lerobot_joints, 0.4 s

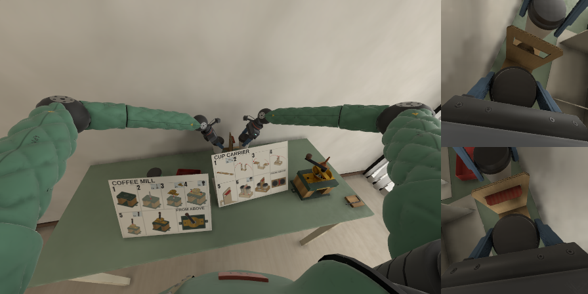R joints 84 51 -107 90 -64 47 -61, 833 -263 159, 5 53 -85, 100 -9 0, 82. L joints 88 21 -114 87 -81 33 -18, 835 -108 157, 11 -52 -85, -98 -21 0, 82. Torso joints 837. Base. Camera 149 -16 799, 70 -10 -70, -14 -99 0
{"right_j1.pos": 83.9, "right_j2.pos": 51.0, "right_j3.pos": -107.4, "right_j4.pos": 90.0, "right_j5.pos": -64.4, "right_j6.pos": 47.2, "right_j7.pos": -61.4, "right_grip.pos": 75, "left_j1.pos": 88.3, "left_j2.pos": 20.9, "left_j3.pos": -114.5, "left_j4.pos": 87.2, "left_j5.pos": -80.6, "left_j6.pos": 33.4, "left_j7.pos": -18.1, "left_grip.pos": 74, "t1.pos": 836.7, "forward.pos": 0.0, "left.pos": 0.0, "turn_left.pos": 0.0}

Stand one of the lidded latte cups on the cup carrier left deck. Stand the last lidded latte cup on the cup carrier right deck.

{"right_j1.pos": 83.4, "right_j2.pos": 50.1, "right_j3.pos": -107.5, "right_j4.pos": 89.6, "right_j5.pos": -64.8, "right_j6.pos": 46.5, "right_j7.pos": -60.7, "right_grip.pos": 63, "left_j1.pos": 87.7, "left_j2.pos": 19.9, "left_j3.pos": -114.4, "left_j4.pos": 86.2, "left_j5.pos": -80.7, "left_j6.pos": 33.3, "left_j7.pos": -18.0, "left_grip.pos": 63, "t1.pos": 836.6, "forward.pos": 0.0, "left.pos": 0.0, "turn_left.pos": 0.0}
